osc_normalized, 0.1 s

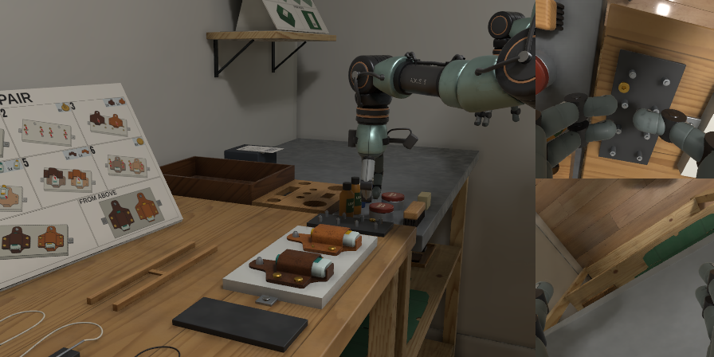R 546 -237 153, 0 0 -100, 0 100 0, 126, tips 0 -75 146, 12 74 147, -12 74 147. L 414 351 51, 1 -1 -100, -64 77 -1, 13, tips 0 16 130, 12 -14 131, -12 -14 131. Base. Camera -329 1079 326, 81 -54 -22, -56 -83 0

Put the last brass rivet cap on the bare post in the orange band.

[0.000, 0.000, 0.000, 0.000, 0.000, 0.000, -1.00, 0.000, 0.000, 0.000, 0.000, 0.000, 0.000, 0.000, 0.000, 0.000, 0.000, -0.006, -0.045, 0.006, 0.001, -0.023, 0.80, 0.000, 0.000, 0.000, 0.000, 0.000, 0.000, 0.000, 0.000, 0.000, 0.000, 0.000, 0.000]
